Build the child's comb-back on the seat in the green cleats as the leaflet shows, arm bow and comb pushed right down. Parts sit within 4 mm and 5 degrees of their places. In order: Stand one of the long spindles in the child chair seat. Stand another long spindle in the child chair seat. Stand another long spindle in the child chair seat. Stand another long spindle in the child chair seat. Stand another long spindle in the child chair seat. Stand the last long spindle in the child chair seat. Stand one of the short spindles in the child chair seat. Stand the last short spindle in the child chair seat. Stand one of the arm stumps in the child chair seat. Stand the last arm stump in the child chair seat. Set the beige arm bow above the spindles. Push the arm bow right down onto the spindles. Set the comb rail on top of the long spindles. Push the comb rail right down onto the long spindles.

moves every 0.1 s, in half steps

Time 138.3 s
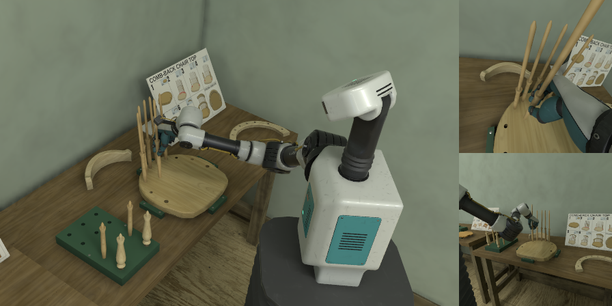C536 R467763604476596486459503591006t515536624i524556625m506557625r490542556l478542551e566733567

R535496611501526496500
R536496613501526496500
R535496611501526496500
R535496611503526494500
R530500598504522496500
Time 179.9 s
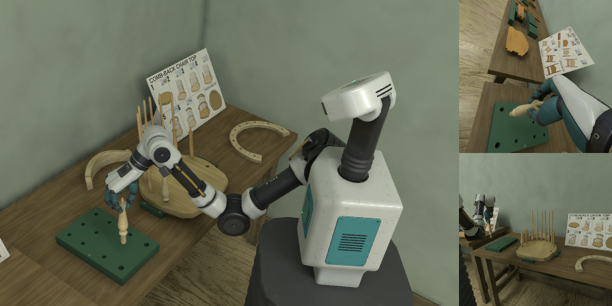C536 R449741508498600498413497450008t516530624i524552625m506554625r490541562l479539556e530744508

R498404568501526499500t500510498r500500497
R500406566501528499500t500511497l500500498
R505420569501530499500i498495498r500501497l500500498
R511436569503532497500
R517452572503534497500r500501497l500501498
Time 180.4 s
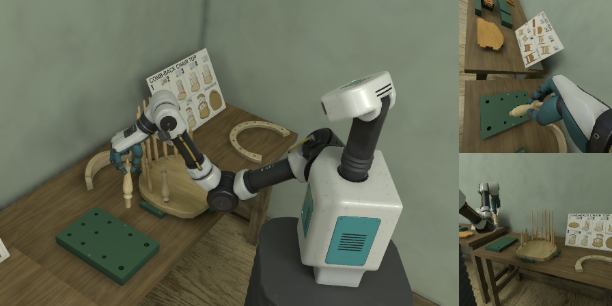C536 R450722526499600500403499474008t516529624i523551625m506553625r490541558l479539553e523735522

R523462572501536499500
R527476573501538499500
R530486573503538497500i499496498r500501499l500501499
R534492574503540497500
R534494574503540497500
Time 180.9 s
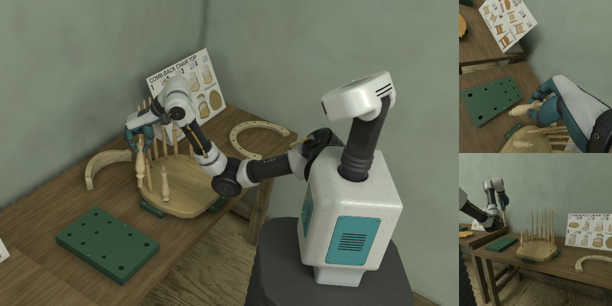C536 R457718545501600501400501508008t516529624i523551625m506553625r490542556l478541551e526732536

R535498576503540497500
R534496574503540497500
R535496573503540497500
R535496573501540499500
R534498574501540499500
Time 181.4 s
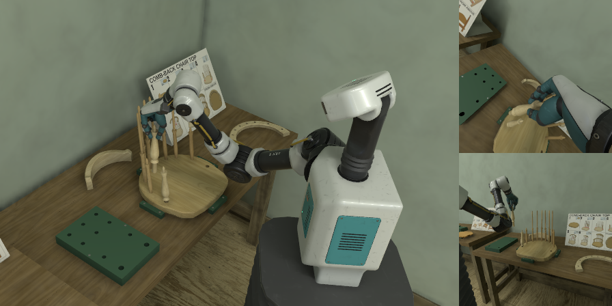C536 R465718565504600501409503542008t516529624i523551625m506553625r490542556l478541551e535731551

R534496574504540499500
R534496574503540497500
R534496574503540497500
R534496574503540497500
R535496573503540497500
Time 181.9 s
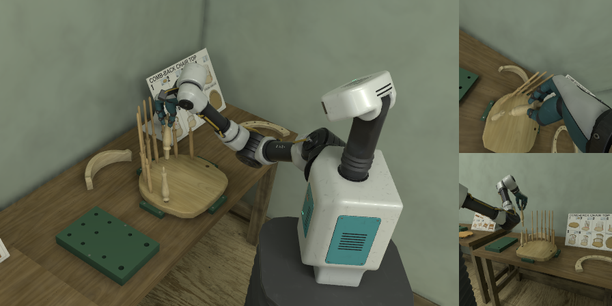C536 R474718585506600501429503571008t516529624i523551625m506553625r490542556l478541551e545725564

R535496573503540497500
R534496574503540497500
R534496574504540499500
R534496574504540499500
R535500573501540499500
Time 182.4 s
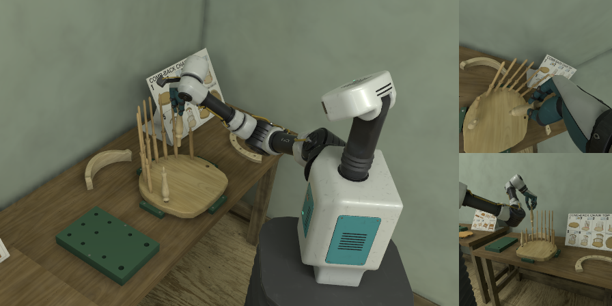C536 R482718604508600501458503591008t516529624i523551625m506553625r490542556l478541551e552719572

R535506570501538499500
R539516566503536497500
R541526562503536497500
R543542556501536499500t499512497i499497499m500493496r499501499l500501500
R545556552503534500500
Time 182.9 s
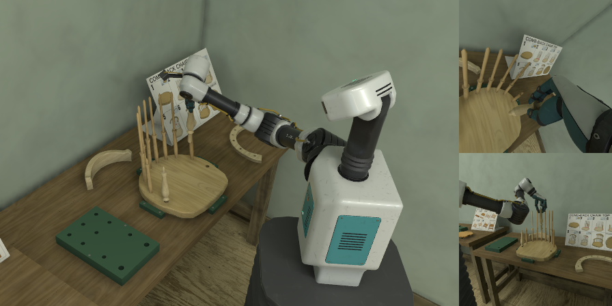C536 R492726620510599498489503599008t515529624i524552625m506553625r490543556l478542551e559714578

R549572544503530497500t499513496i499496499
R552586539503530497500m499492495
R552594533501528499500t499514496i499495498m499491495
R553594532501528499500t500515496i499494498m499490495
R546586527501524499500t500516495
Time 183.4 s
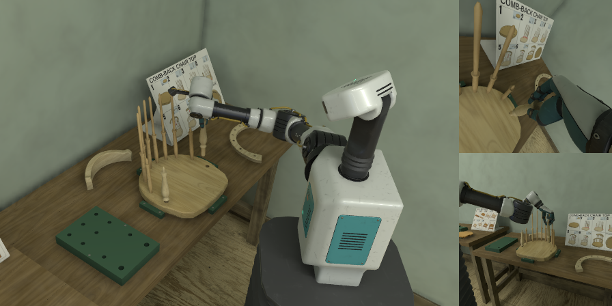C536 R505749630511599497515501599007t515530624i524551625m506554625r489543556l478542551e573711582

R534576519501518499500
R519550510500510500500m499489495
R509520503
hold
hold
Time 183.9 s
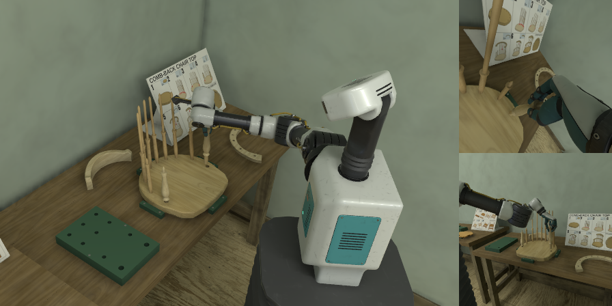C536 R508758633511599496521501598007t515531624i524551625m505554625r489543556l478542551e574715580

hold
hold
hold
R500494497
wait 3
R507504498
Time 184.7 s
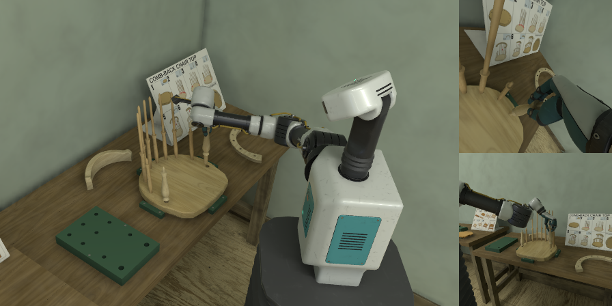C536 R508758633511599496521501598007t515531624i524551625m505554625r489543556l478542551e574715580

R514512500501500499500
hold
R506500500
R501496499
hold
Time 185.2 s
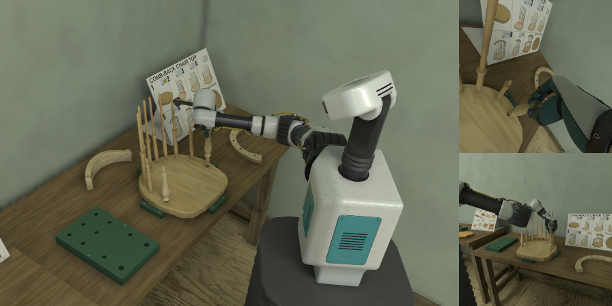C536 R509760633512599497521501598007t515531624i524551625m505554625r489543556l478542551e576714581

hold
hold
R503502497499500499500
R503508497
R503518497
R504522496
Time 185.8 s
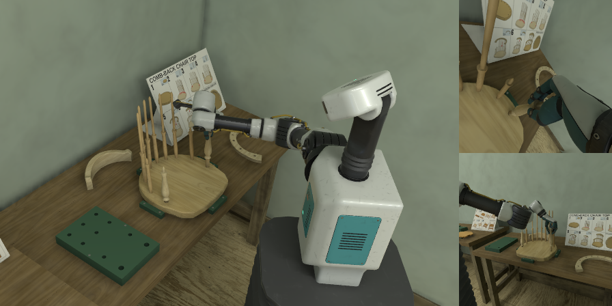C536 R510763633512599496521501598007t515531624i524551625m505554625r489543556l478542551e575717580

R504516496
hold
hold
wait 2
R499516496
R499532496t500512497i498496498m500491495
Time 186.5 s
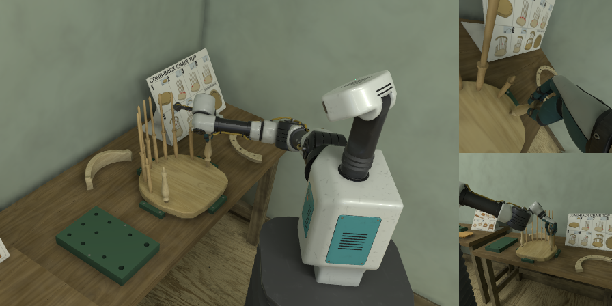C536 R510766633512599496521501598007t515531624i524551625m505554625r489543556l478542551e575719578

R499530496t500504499i499499499m500497498
R500510497t500499500i500501500m500501500
Rt500497500i501504500m500504500
Rt500495500i501505500m500505500
R501496499t500484499i501521500m500520499r500498504l501498503
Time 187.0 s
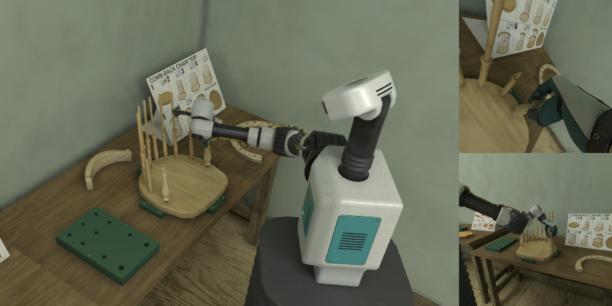C536 R509770633512599496521501598013t515527624i525554625m506557625r489543556l478542551e573723576

Rt500488500i501520500m500517500r500499503l500499503
Rt500495500i499515500m500512500r500498507l500499504
Rt500503500m500502500r500500504l500499502
Rt500504500i499501500l501498504
R500486497r500500502
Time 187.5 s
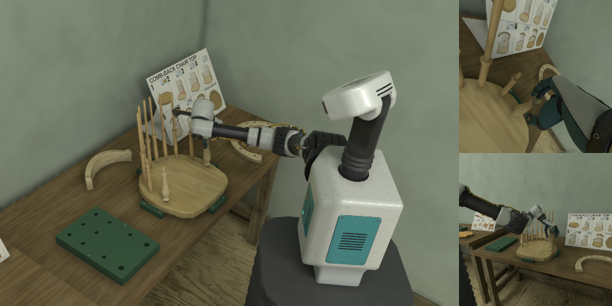C536 R509770633512599496521501598039t515519624i524574625m506573625r490541562l478539556e573723576

R499460499m501500500l501499503
R496434501r500500502
R496422501r500500502
R490432493500496500500t500495500i500505500m500505500l500501501
R477454478499484501500r500499501
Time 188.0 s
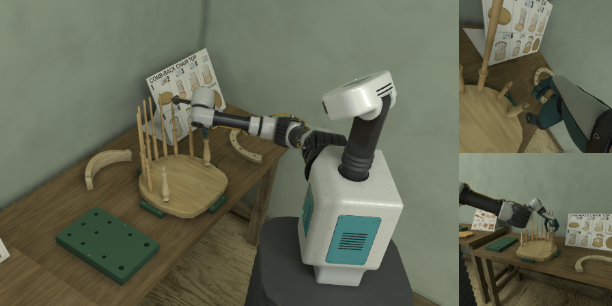C536 R508757633512599497520501598040t515519624i524575625m507574625r490541565l479539559e574715580

R465474464497472503500
R457486456497466503500
R454490450499464504500
R452492446496462504500
R455490446497462503500
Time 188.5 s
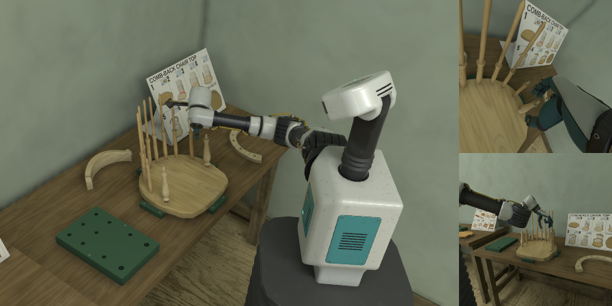C536 R497753623511599498492503600048t515515624i524578625m506578625r490540566l478539559e574716580

R455490443497462503500
R457490441497464503500
R458488443496464504500
R459488441494464503500
R461486440496462501500
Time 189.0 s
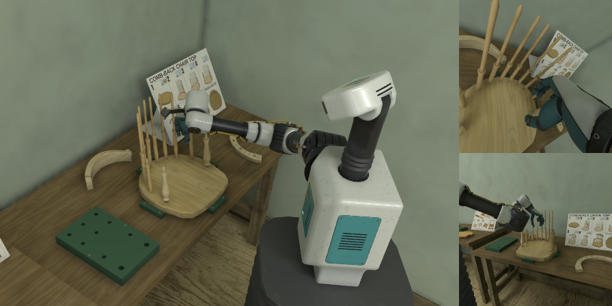C536 R486751608509600498460506592048t515515624i524578625m506578625r490540566l478539559e571721576

R467488448496468501500
R481492468499482501500
hold
hold
hold
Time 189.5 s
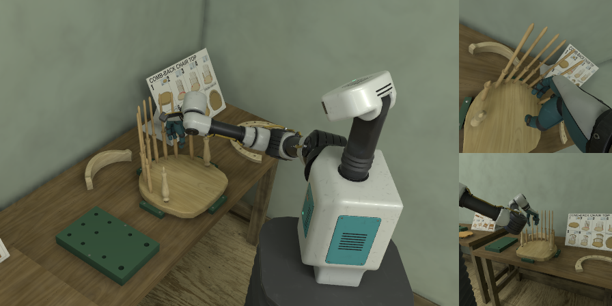C536 R482750602509600498447506585048t515515624i524578625m506578625r490540566l478539559e568724574

hold
hold
B500499500
B499496499
B498490496
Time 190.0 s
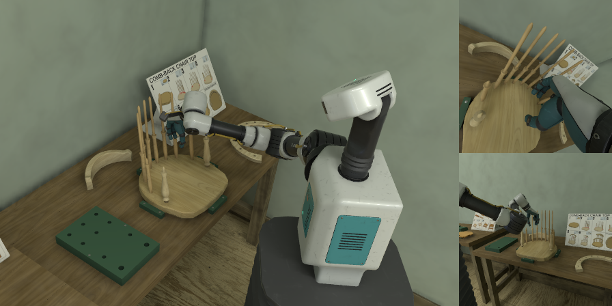C536 R482750602509600498447506585048t515515624i524578625m506578625r490540566l478539559e569724575

B498484494
B497477492
B496472490
B494466488
B494463487
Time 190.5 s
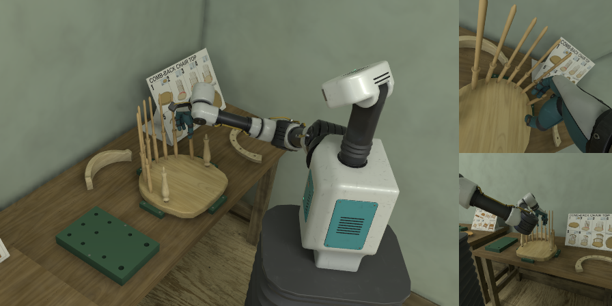C536 R489750620509600497450507587048t515515624i524578625m506578625r490540566l478539559e574724587

B493458486
B493456485
B492454484
B492452483
B492452483
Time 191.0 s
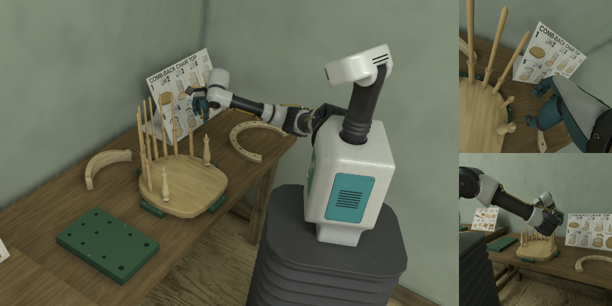C536 R503750648508600497455506589048t515515624i524578625m506578625r490540566l478539559e586724610

B492452483
B492453483
B492454484
B493458485
B494462486
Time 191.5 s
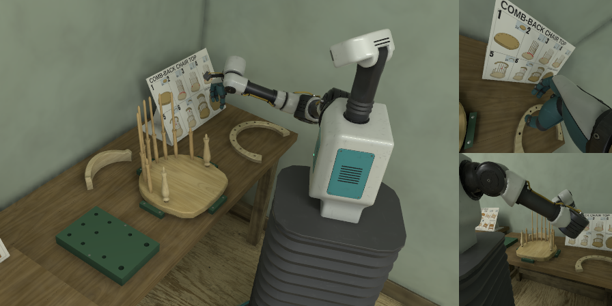C536 R519750676508600496460507592048t515515624i524578625m506578625r490540566l478539559e599724633

B495465487
B495470489
B496476492
B497481494
B498487496
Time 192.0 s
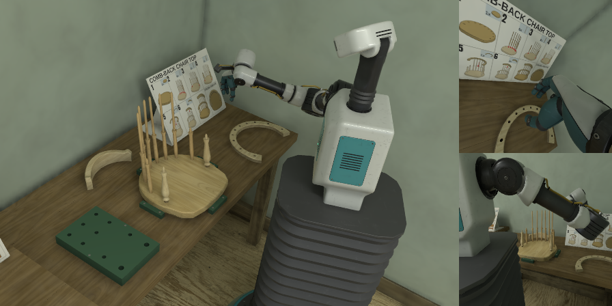C536 R529750691508600496463506593048t515515624i524578625m506578625r490540566l478539559e608724647

B499493497
hold
hold
hold
hold
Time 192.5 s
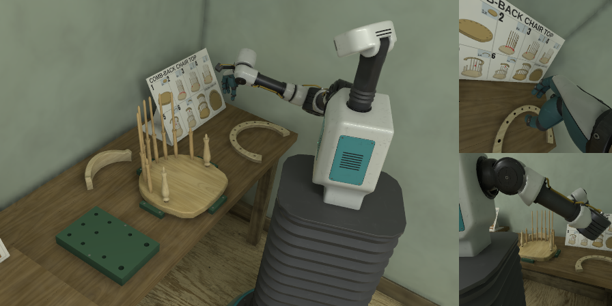C536 R529750692508600496464506593048t515515624i524578625m506578625r490540566l478539559e609724649

hold
R503526514499484502500
R504556527497468501500
R509576534497460501500
R512578537496460502500
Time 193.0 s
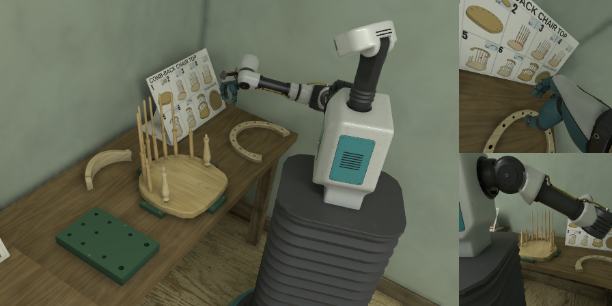C536 R530762698509600496445508583048t515515624i524578625m506578625r490540566l478539559e615721651

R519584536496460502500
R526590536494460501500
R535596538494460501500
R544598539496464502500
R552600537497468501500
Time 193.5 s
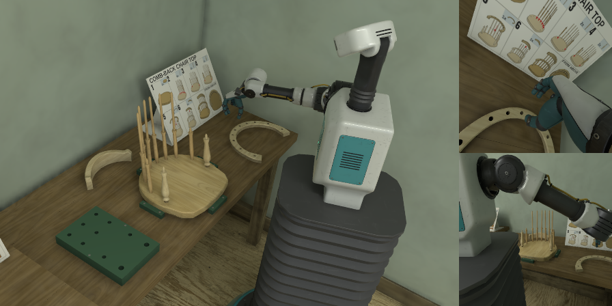C536 R538786707510599494421511561048t515515624i524578625m506578625r490540566l478539559e619722650

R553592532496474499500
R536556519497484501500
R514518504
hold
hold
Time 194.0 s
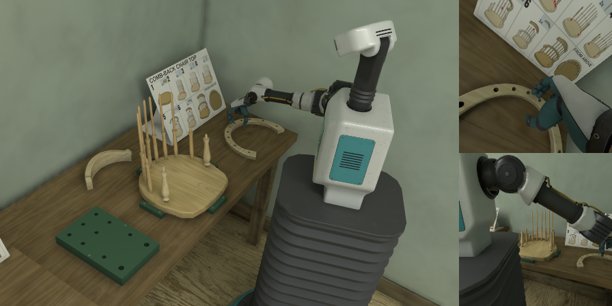C536 R544796711510599493416512552048t515515624i524578625m506578625r490540566l478539559e617725648

hold
hold
R485472519500502500500
R472452539500504500500
R462466540
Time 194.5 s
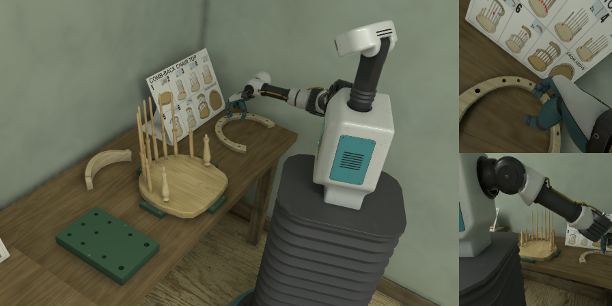C536 R541791716510599493417512554048t515515624i524578625m506578625r490540566l478539559e612725649

R466504526501500498500
R466524519501496498500
R468526515
R477516506
hold
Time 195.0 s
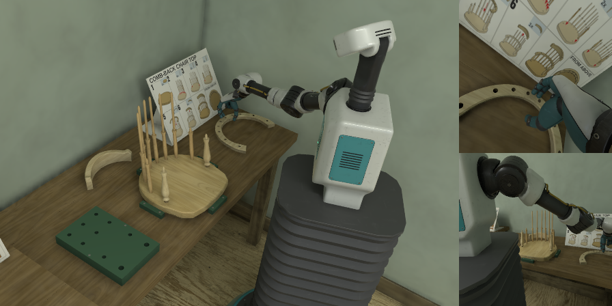C536 R533796721511599493416513552048t515515624i524578625m506578625r490540566l478539559e589725645

hold
hold
hold
hold
hold
R504494493500498500500
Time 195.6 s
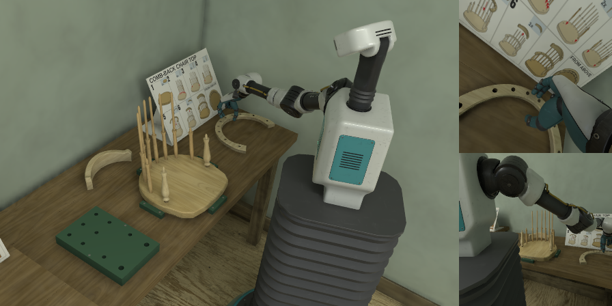C536 R533796721511599493416512553048t515515624i524578625m506578625r490540566l478539559e588725645

hold
hold
hold
R503494495
R506494494500502500500 B499499502
R512494496500504500500 B498497506
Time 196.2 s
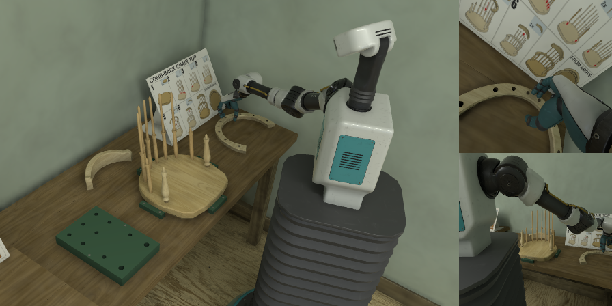C536 R534796721511599493416513552048t515515624i524578625m506578625r490540566l478539559e590725646

R518494498500504500500 B496495509
R523494498502504501500 B495493512
R528496497502506501500 B494491514
R531496497500508500500 B493490517
R531496498500508500500 B492489519
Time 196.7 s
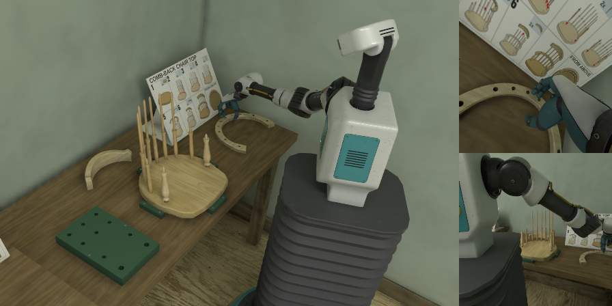C536 R534796721511599494416512552048t515515624i524578625m506578625r490540566l478539559e597727649

R534494497500508500500 B491488521
R538494496500510500500 B491487522
R540494498500510500500 B490487523
R540496498500510500500 B490487524
R540496499500510500500 B490487524
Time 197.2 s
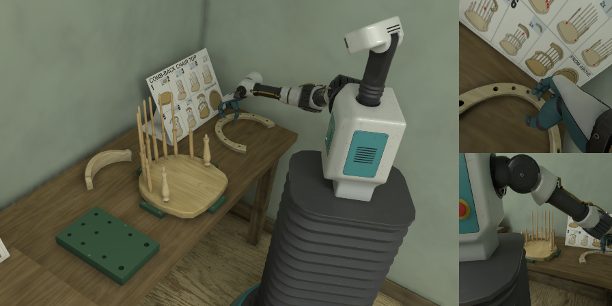C536 R534796721511599494416512552048t515515624i524578625m506578625r490540566l478539559e607725657

R538496498499510502500 B491487523
R537496498500510500500 B491487522
R534494499500508500500 B491488521
R532496498500508500500 B492488520
R531496497500506500500 B493490518
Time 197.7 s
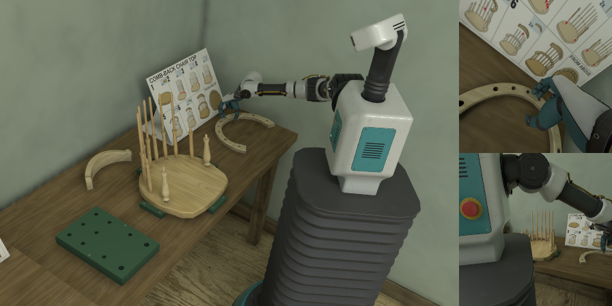C536 R534796721510599493416512553048t515515624i524578625m506578625r490540566l478539559e613720667

R525496497500506500500 B494491515
R520494497500506500500 B495493512
R514494498 B496495510
R510496499500502500500 B497497507
R504496496
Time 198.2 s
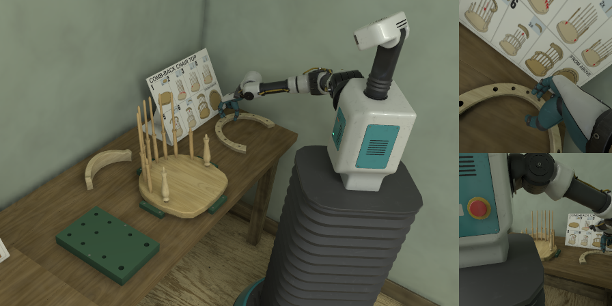C536 R534796721510599493416512552048t515515624i524578625m506578625r490540566l478539559e615715672

hold
hold
R502496496
hold
hold
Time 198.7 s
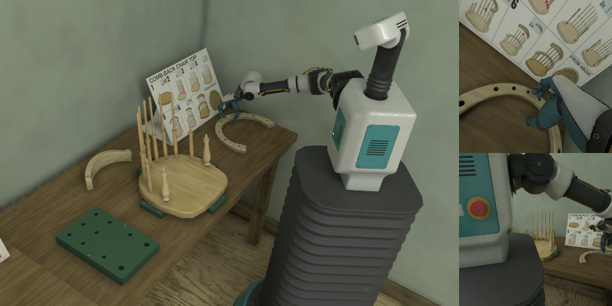C536 R534796720510599493416512552048t515515624i524578625m506578625r490540566l478539559e615715673

R481494515
R460494531
R459496527
R478498509
hold
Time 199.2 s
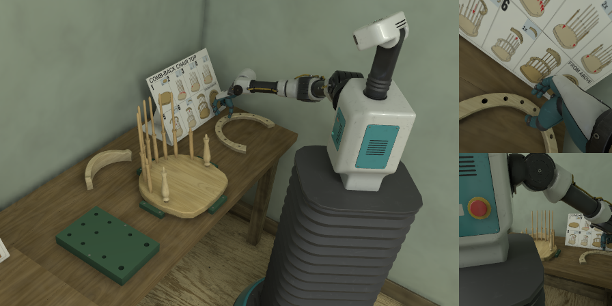C536 R528796725510599493416513552048t515515624i524578625m506578625r490540566l478539559e605722668

hold
hold
hold
hold
R500496500
hold
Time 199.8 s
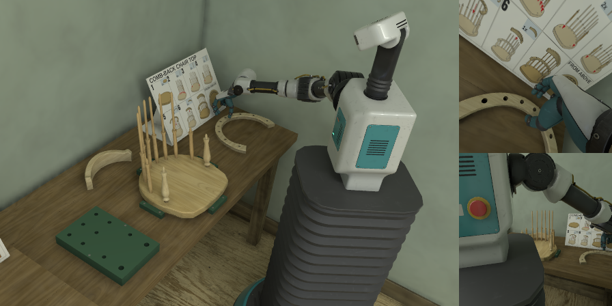C536 R528796726510599493416512552048t515515624i524578625m506578625r490540566l478539559e604722668

hold
hold
R503512494
R505528493
R505536493
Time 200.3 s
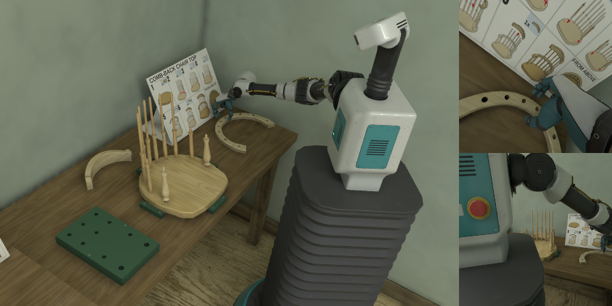C536 R528800725510599493416512552048t515515624i524578625m506578625r490540566l478539559e603724666

R502530496t500505500i500495500m500495500
R502520496
R500508497i500495500m500495500
Rt500504500i500495500m500495500
Ri500496500m500495500
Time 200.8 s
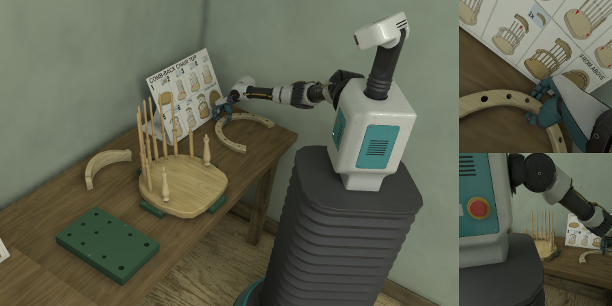C536 R528804725510599493416512552035t515521624i524572625m506571625r490540566l478539559e599727663

R504498496t500503500i499495500m500495500
Rt500503500i499495500m500495500
Rt500503500m500495500
Rt500503500i500495500m500499500
Rt500504500i500496500m500501500
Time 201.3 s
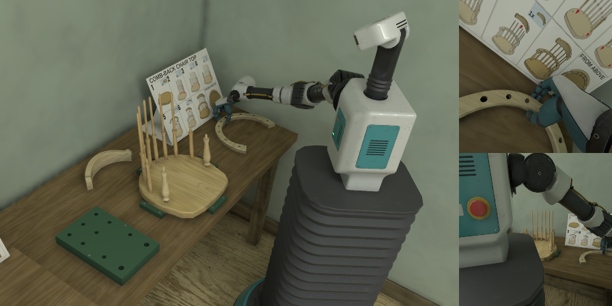C536 R528804725510599493416512552026t515525624i523566625m506566625r490540566l478539559e599727663

Rt500499500i500495500
Rt500503499i500498499m500497499
Rt500510497i499495498m500493498r500500498l501500498
Rt501518496i499493498m499491497r500500497
Rt501518495i499492498m499492497l501500497
Rr500500497
